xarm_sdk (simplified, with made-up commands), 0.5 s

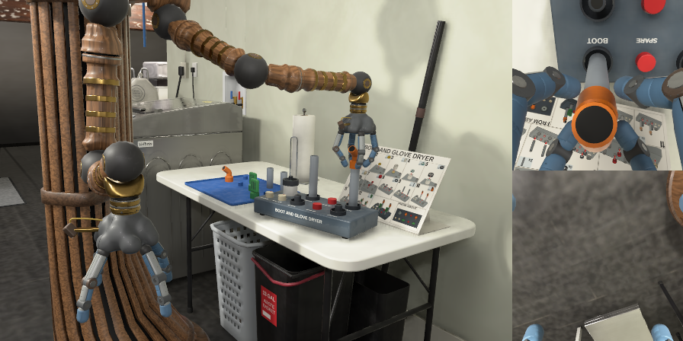R 301 -601 91, 0 0 -100, 42 91 0, 195, tips 0 -110 179, 109 0 179, 0 109 179, -109 0 179. L 781 245 242, 1 -1 -100, -97 -23 -1, 53, tips 0 36 179, 36 0 178, 0 -36 179, -36 0 178. Base. Camera 720 -1440 547, -17 96 -20, 98 18 2
right.set_servo_cartesian([301.1, -600.7, 91.5, 179.9, 0.0, 155.1])
right.set_gripper_position(850)
right.move_thumb(0.0, -109.6, 178.9)
right.move_index(109.4, 0.0, 179.0)
right.move_middle(0.0, 109.4, 179.0)
right.move_ring(-109.4, 0.0, 179.0)
left.set_servo_cartesian([780.6, 244.9, 241.9, -179.7, -0.4, -76.9])
left.set_gripper_position(229)
left.move_thumb(0.0, 35.9, 178.7)
left.move_index(36.2, -0.1, 178.3)
left.move_middle(-0.1, -36.3, 179.0)
left.move_ring(-36.3, 0.4, 178.4)
base.move(0.0, 0.0, 0.0)

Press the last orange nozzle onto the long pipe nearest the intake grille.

left.set_servo_cartesian([780.4, 244.9, 322.3, -179.6, -0.4, -77.0])
left.move_index(37.2, 0.0, 178.5)
left.move_middle(0.0, -36.4, 178.3)
left.move_ring(-36.4, 0.4, 178.4)
base.move(0.1, 0.1, 0.0)
